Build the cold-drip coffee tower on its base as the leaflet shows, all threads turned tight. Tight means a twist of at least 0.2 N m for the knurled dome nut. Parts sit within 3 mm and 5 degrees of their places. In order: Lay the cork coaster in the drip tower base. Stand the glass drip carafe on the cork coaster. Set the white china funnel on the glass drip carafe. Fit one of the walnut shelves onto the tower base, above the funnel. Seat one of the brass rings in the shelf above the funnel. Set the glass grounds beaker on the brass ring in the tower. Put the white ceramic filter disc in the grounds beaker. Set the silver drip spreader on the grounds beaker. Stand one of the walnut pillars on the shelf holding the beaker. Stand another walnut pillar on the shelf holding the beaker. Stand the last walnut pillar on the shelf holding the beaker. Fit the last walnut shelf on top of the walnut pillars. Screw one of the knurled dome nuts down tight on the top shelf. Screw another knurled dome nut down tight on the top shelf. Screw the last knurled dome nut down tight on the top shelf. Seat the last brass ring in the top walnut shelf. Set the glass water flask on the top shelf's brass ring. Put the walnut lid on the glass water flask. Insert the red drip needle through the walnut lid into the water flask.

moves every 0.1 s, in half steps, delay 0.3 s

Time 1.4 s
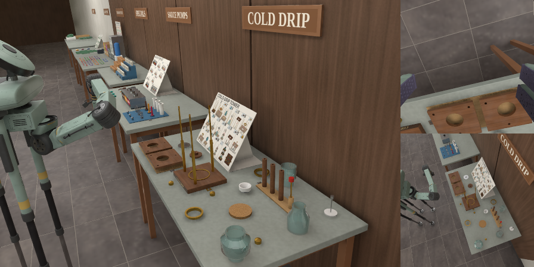C522 R359649675500600500488500599120e392609593

hold
R511500488500504500500
R528500470500508500500
R548498448500512500500
R564498431500518500500e476520412
R572498423500520500500e456500401
R576498417500520500500e450502401
R578498414500522500500e441496405
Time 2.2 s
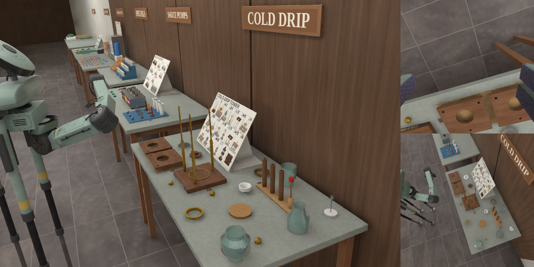C522 R368649665500600500496500600120e389613581

R580500414498522500500e438492415
R580500414498522500500e445500429
R578498416498522500500e454508444
R578498416499522498500e446490450
R578498416499522498500e451488457
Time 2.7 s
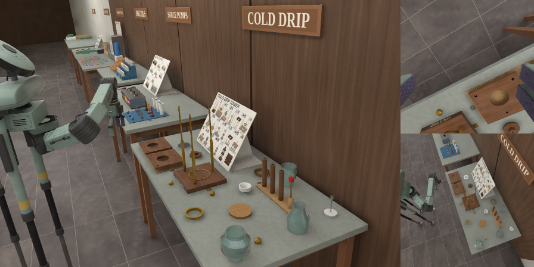C522 R388649643499600500516500599120e374613557

R580498414499522498500e463500466
R578500416500522500500e475508475
R577500418500522500500e482510481
R578498416499522498500e485502486
R575500421499520498500e483480496
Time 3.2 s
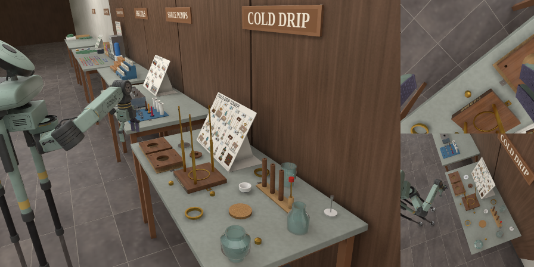C522 R409649621499600501535500594120e364613547

R571498427499520498500e485476501
R556498439499516498500e495488503
R544498455499512498500
R526500476
hold
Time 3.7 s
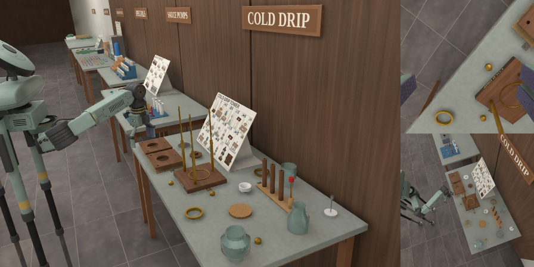C522 R427648601499600501552500586120e360611545

hold
R500500502500502500500
hold
R502502499500502500500
R510510494500508500500
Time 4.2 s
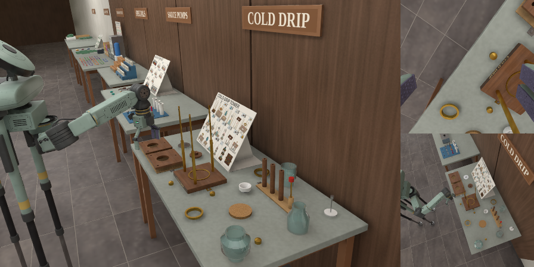C522 R430648598500600500554500584120e361611545

R521520489502518500500
R533530483504526501500
R540538479504532501500
R543542477504536501500
R547544476504538501500
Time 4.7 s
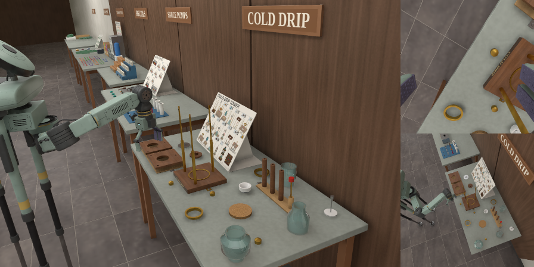C522 R435652595500600502564499577120e362613546

R547544474504538501500
R547544476504538501500
R544542478504536501500
R545542476504536501500
R545544476504538501500
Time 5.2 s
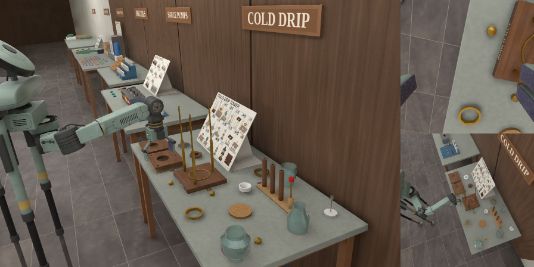C522 R446663589499600506586498552120e367618547

R543542475504538499500
R545544476504538499500
R543542475504538499500
R543542475504538499500
R543542475504538499500
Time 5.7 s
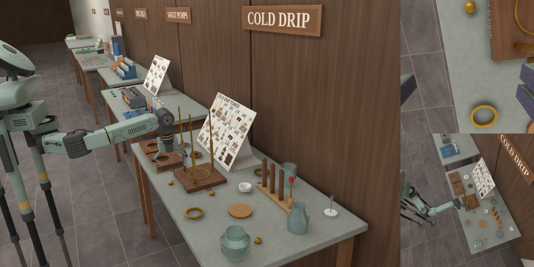C522 R458675583500599510598498520120e372625550

R545542476504536501500
R544544478504538501500
R544544478504538499500
R541544475502536499500
R539540476502534499500
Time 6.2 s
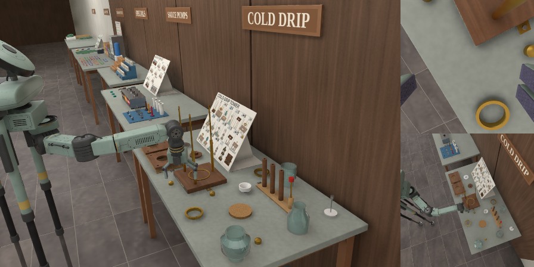C522 R470686577503599514599499485120e379631556

R536534480502530499500
R526526486502524499500
R519518490500516498500
hold
R504502499500502500500
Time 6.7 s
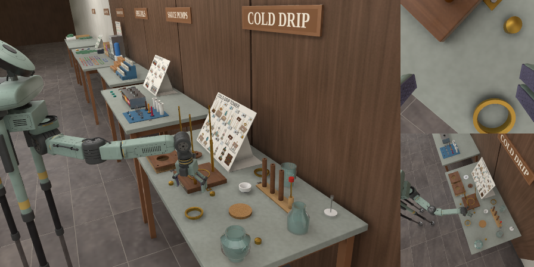C522 R479695571507599516591500458120e384637562

hold
R500500500
B501500500
B508501497
B521501491
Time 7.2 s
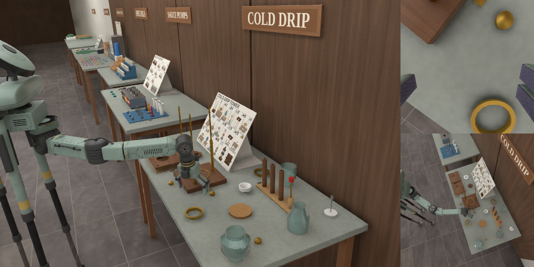C522 R480697571507599515589500455120e385638563

B536502485
R504506501500500500500 B548502480
B557503477
R500500500 B563503475
B563503474
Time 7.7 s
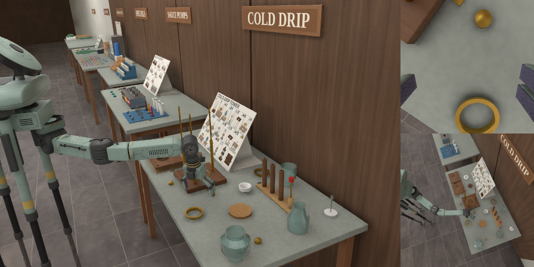C522 R491696564508599515587500451120e396638560

B561502474
B556502477
B546502481
B533502486
B520501491
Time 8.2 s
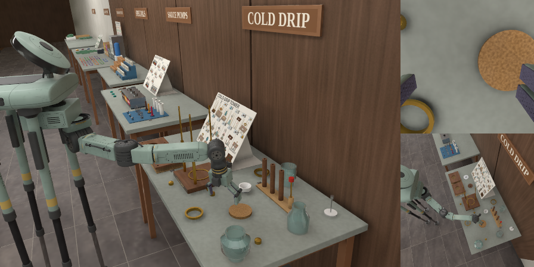C522 R518697547510599514583500443120e423638552

hold
hold
hold
hold
hold
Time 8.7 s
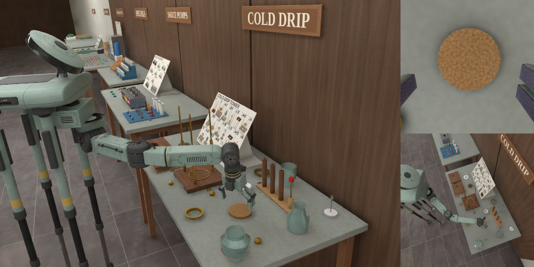C522 R526696542510599514581500441120e431638549

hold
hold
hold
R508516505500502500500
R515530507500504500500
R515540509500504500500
